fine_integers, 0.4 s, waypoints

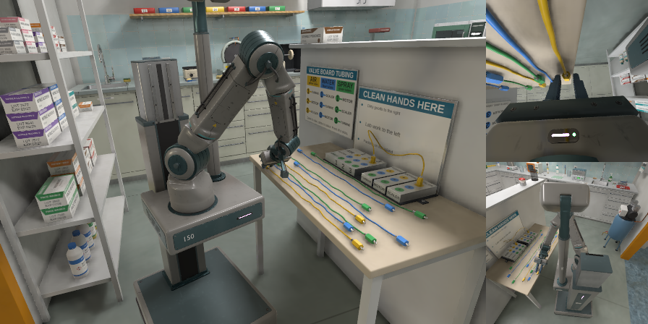R -20 370 724, -75 16 -64, -21 -98 -1, 24. Base. Camera 884 -295 1193, -79 48 -37, 53 84 -5
-2019,37012,72402,-27486,2853,12832,2373,0,0,0

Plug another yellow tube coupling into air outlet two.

-2170,37068,72292,-27476,2867,12822,0,-1,1,-3
